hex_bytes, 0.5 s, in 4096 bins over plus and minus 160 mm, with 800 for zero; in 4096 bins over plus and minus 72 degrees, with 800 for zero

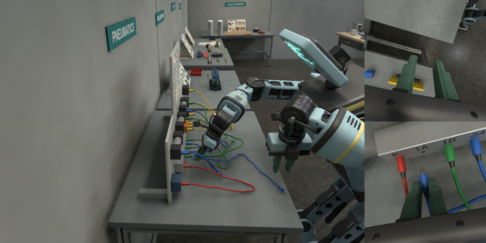R 55 675 1132, -51 86 3, 7 1 100, 12. L 288 486 744, 0 97 25, 100 0 -1, 26. Base. Camera 761, -1 40 91, 100 2 0

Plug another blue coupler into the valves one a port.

7CB8058BF800800800FFF800800800800800800C2E800800800
